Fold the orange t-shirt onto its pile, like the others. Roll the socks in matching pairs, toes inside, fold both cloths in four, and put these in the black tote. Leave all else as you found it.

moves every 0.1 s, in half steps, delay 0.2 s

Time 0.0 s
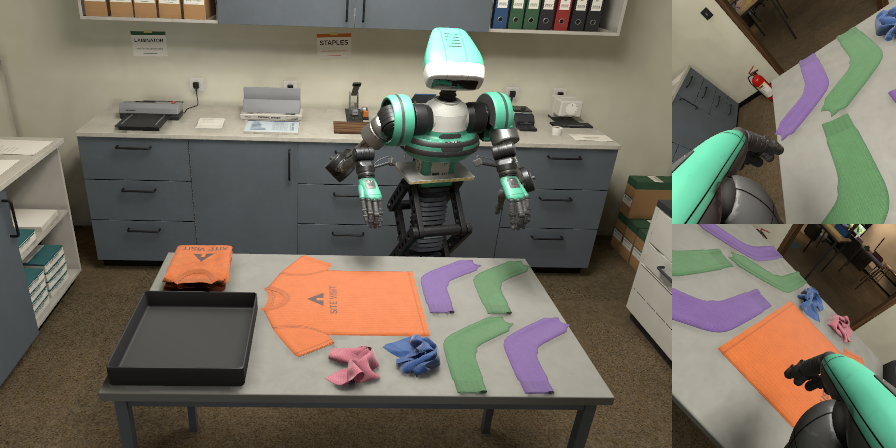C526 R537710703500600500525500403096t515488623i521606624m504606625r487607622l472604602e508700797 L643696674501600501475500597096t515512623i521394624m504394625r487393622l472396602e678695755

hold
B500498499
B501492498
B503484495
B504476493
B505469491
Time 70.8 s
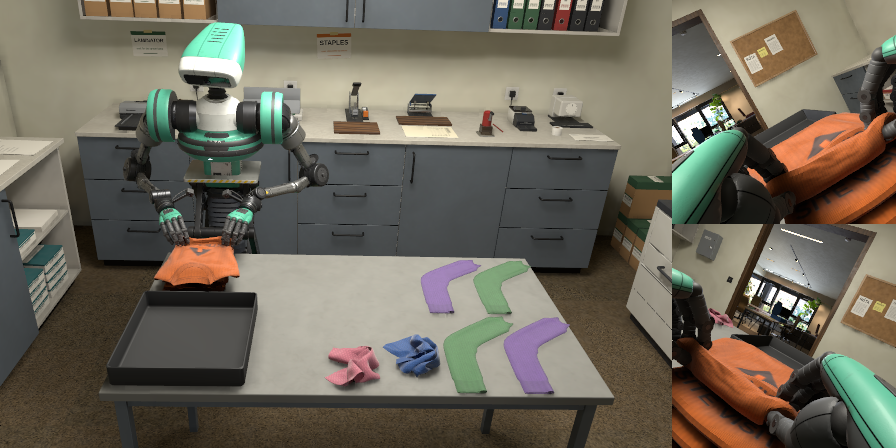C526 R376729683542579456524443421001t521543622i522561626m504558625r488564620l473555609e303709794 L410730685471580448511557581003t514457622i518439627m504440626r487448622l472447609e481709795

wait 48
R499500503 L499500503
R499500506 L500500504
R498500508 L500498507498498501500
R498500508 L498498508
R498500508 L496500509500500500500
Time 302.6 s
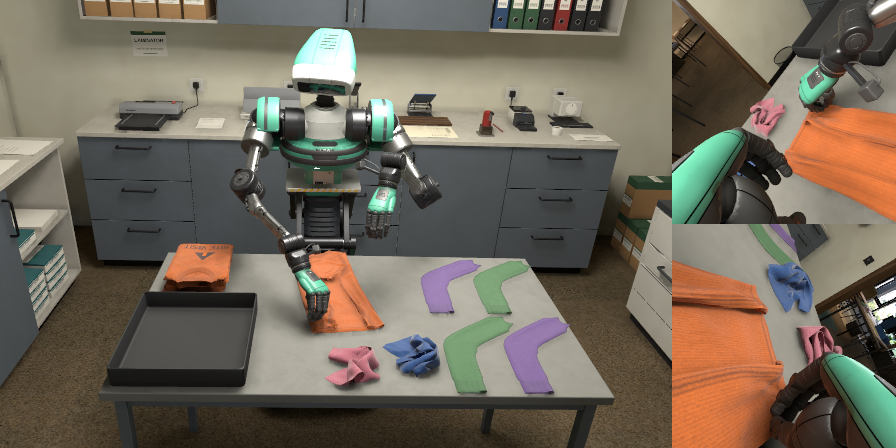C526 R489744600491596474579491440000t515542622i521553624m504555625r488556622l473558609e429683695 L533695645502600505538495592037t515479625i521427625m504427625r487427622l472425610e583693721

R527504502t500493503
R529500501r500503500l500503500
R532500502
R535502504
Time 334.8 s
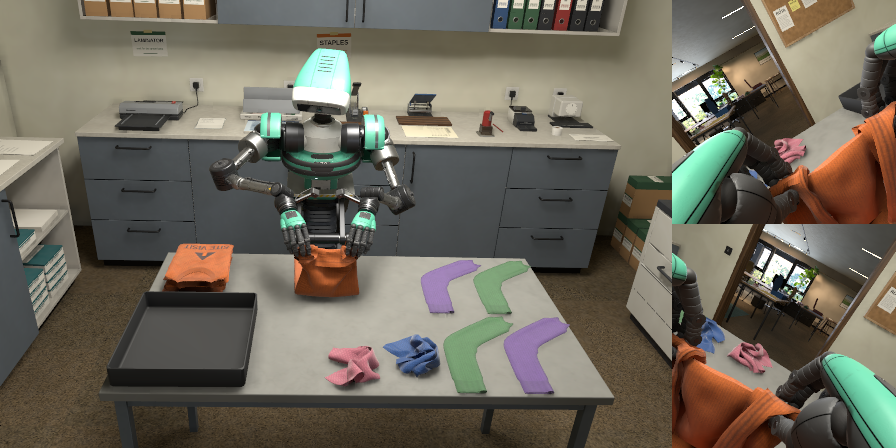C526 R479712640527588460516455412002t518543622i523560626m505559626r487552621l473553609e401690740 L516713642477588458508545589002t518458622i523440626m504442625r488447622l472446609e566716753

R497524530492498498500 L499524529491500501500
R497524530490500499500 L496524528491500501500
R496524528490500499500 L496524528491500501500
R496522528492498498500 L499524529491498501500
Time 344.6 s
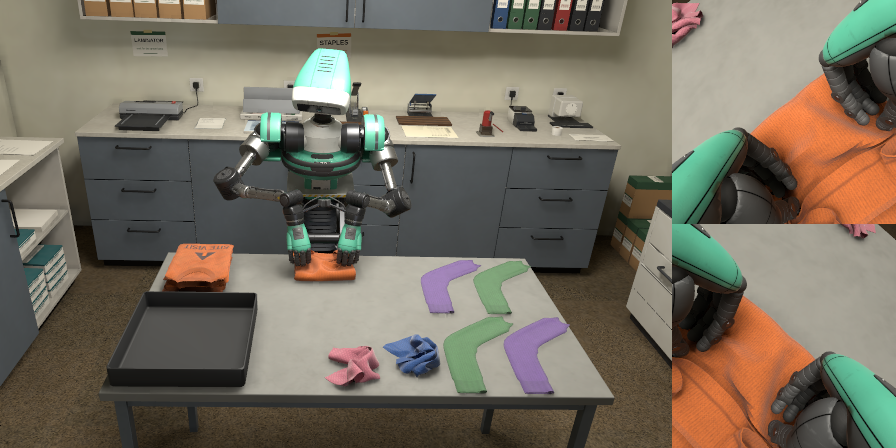C526 R478741681506593536521534408005t515537624i521557625m504557625r488558621l473560609e405699741 L510742682491593535512466593006t515464624i521443626m504443625r488443622l472440609e562719754

hold
R500500500
hold
hold
hold
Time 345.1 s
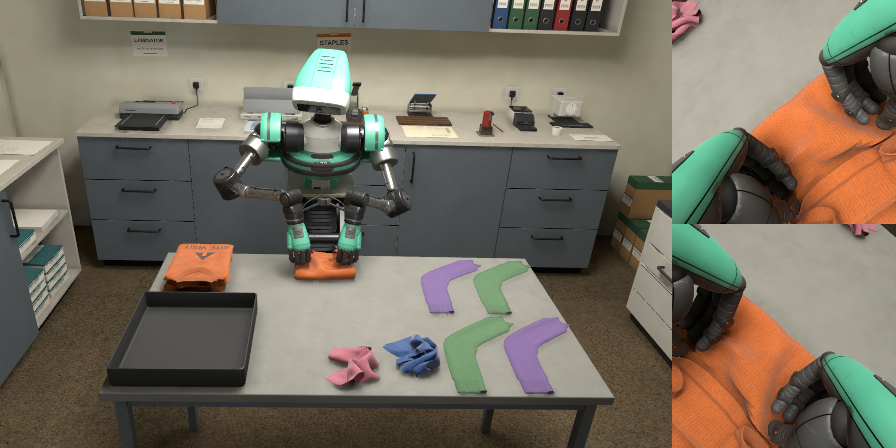C526 R478741682506593536521534409005t515537624i521557625m504557625r488558621l473560609e405699741 L510742684491593535512466593006t515464624i521443626m504443625r488443622l472440609e562719754

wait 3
R501502502 L500502500
R501506502 L500506500
R500508500 L501508502
R500506500 L501506502
hold
hold
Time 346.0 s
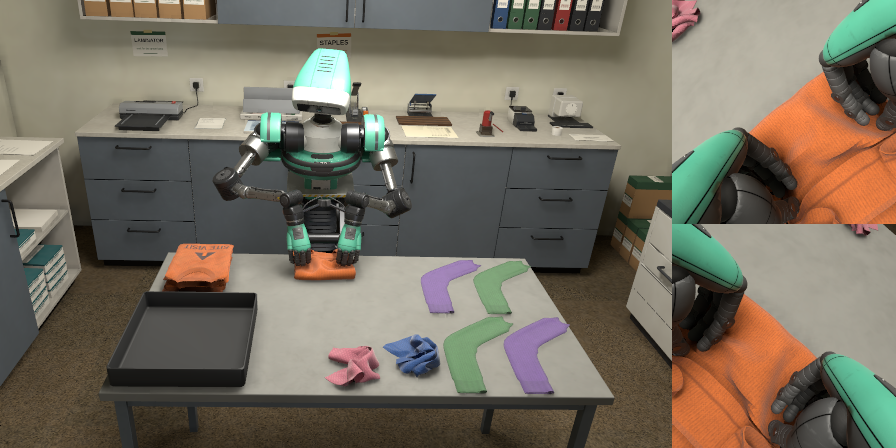C526 R478742682506593536521534409005t515537624i521557625m504557625r488558621l473560609e405700741 L510743684491593535512466593006t515464624i521443626m504443625r488443622l472440609e562720755

L500500500
hold
R498500501498502501500t500497500i500503500m500503500r500503500l500502500 L500500500498500501500t500502500i500498500m500498500r500497500l500498500
R499498506492502498500 L500498504491498501500m500497500
R498498508485502495500t500497500i500503500m500503500r500503500l500503500 L501496509485498502500l500498500
R497496511481500495500t500495500i500504500m500503500r500503500l500504500 L501498513482498502500t501504500i500496500m500496500r500495500l500496500
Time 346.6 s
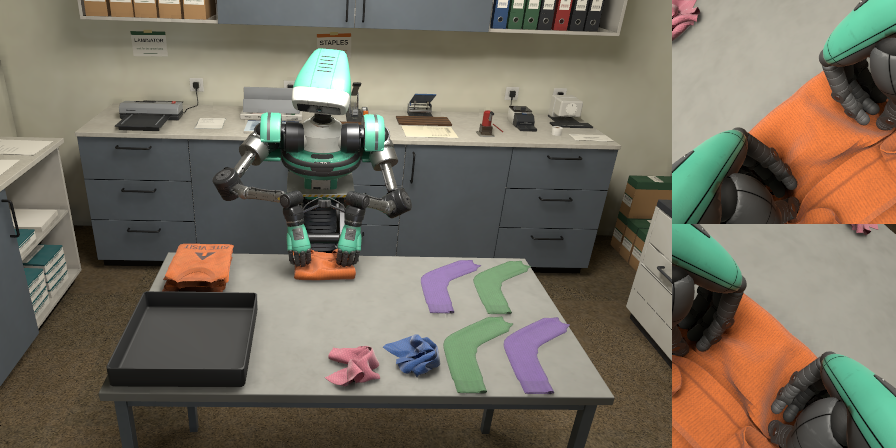C526 R478743682506593535521533408007t515536624i521558625m504558625r488559621l473561609e404700742 L510744683490593534512467594008t514464624i521442625m504442625r488442622l472439609e563721756

R497496511482500497500t500495500m500503500r500503500 L502498511482498502500t501503500i500498500m500498500r500498500l500498500
R499498510486502497500t500494500i500505500m500505500r500505500l500505500 L500498512485500502500t500506500i500495500m500495500r500495500l500495500
R498498508489502497500t500497500l500503500 L501498509489500502500t500502500i500498500m500498500r500498500l500498500
R498498508489502497500t500496500i500505500m500505500r500505501l500505500 L501500509489498502500t500506500i500494500m500495500r500494500l500494500
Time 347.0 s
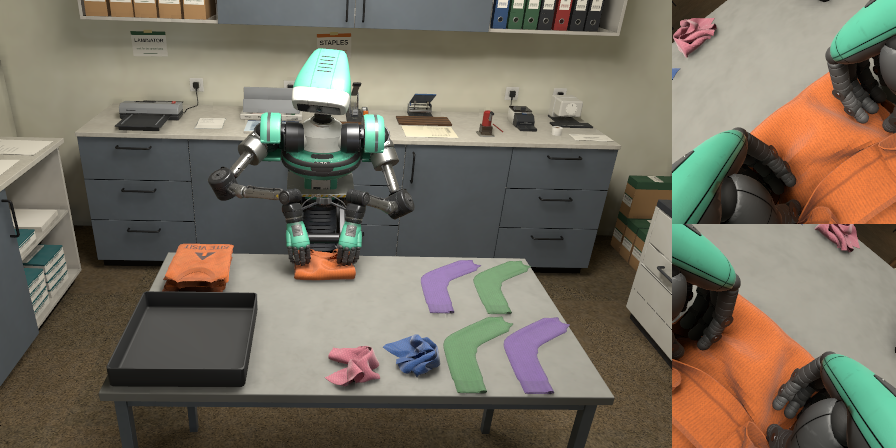C526 R478742683509597524521522405015t515532624i521562625m504562625r488562621l473565609e399701745 L510743685489597523511478597014t515467624i521439625m504438625r488438622l472436609e566723760

R498500508492502498500 L501500509491498501500t500502500i500498500m500498500r500498500l500498500e517506516
R499500510492502498500t500494500i500505500m500505500r500505500l500505500 L501500509491498501500t500507500i500494500m500494500r500494500l500494500
R498500508492502498500t500496500i500503500m500503500r500503500 L501500509491498501500t500502500i500498500m500498500r500499500l500499500
R498500508494500499500t500494500i500505500m500505500r500505500l500505500 L501500509494498501500t500507500i500493500m500494500r500494500l500494500
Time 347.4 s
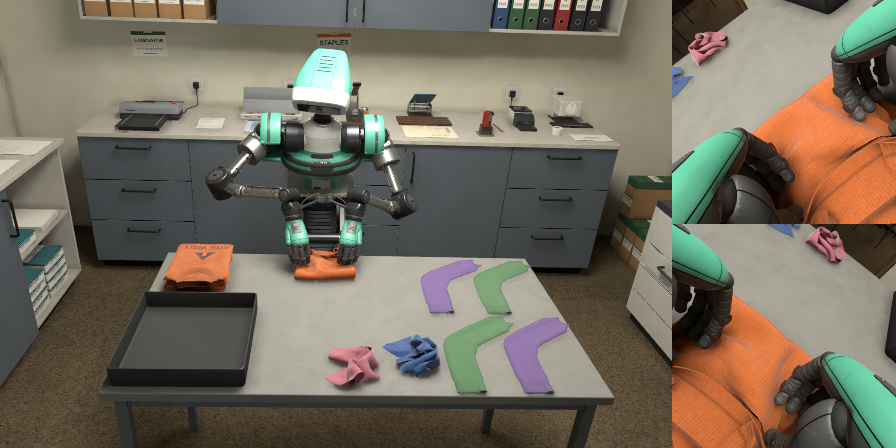C526 R477742685511598516520514403025t515527624i521567625m504567625r488568622l473570610e396702748 L510743687488598515510486599023t515472624i521434625m504434625r488433622l472431609e569725764

R500500507494500499500i500503500r500503500 L500498507496498500500t500502500i500498500m500498500r500498500l500498500
R500500507494502499500t500494500i500505500m500505500r500505500l500505500 L500500507496498500500t500507500i500493500m500493500r500493500l500493500
R497500507t500497500i500503500r500503500l500503500 L500500507t500502500i500498500m500498500r500498500l500498500
R498500508497502499500t500495501i500505500m500505500r500506500l500505500 L501500509496500500500t500508500i500494500m500494500r500494500l500493500
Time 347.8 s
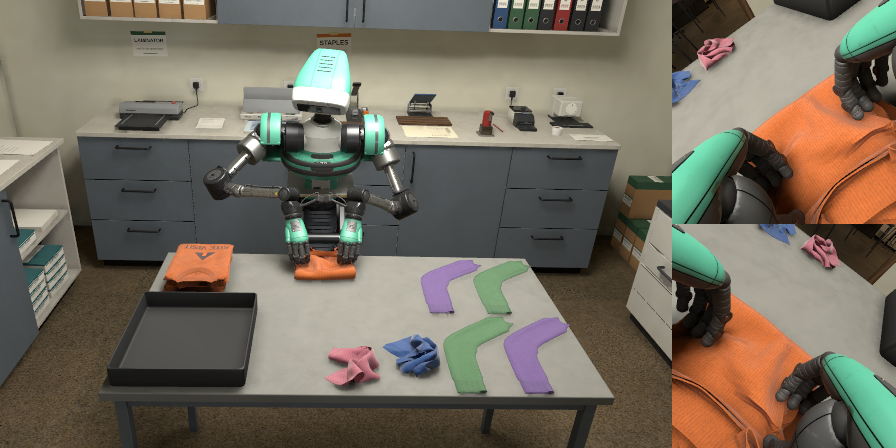C526 R477742686512599511519508402036t515521624i521573625m504572625r488573622l473575610e394703749 L510743688487599510509492599034t515477624i521429626m504429625r488428622l472426610e571727766

R500500507496502500500t500497501i500503500m500503500r500503500l500503500 L501500509496498500500t500504500i500499500m500499500r500499500l500499500
R500500507496502500500t500494500i500506500m500506500r500506500l500506500 L500502507496498500500t500507500i500494500m500493500r500494500l500494500
R500500507497500499500t500496500m500504500r500504500 L501500506t500505500i500495500r500495500l500495500
R499500506497500499500 L500500504
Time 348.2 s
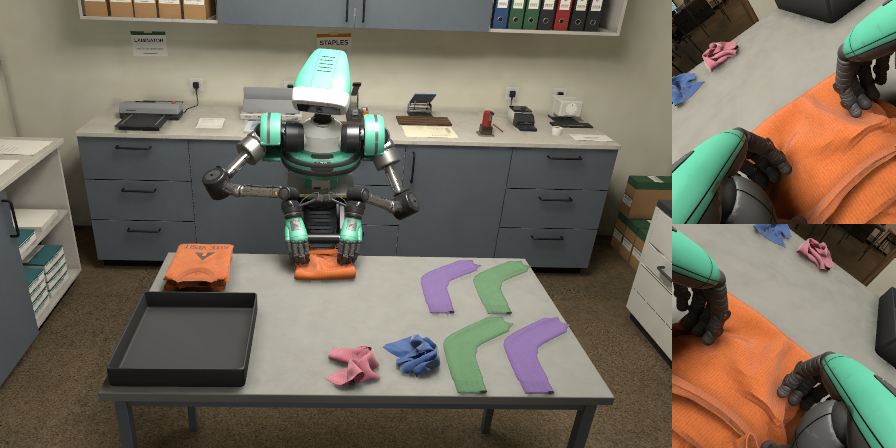C526 R477742688512599508518505402046t515516624i521577625m504578625r488578622l473580610e392703751 L510743690486599506508495600045t515483624i521424626m504424625r488423622l472421610e572728768

Ri500501500
hold
R500500500
hold
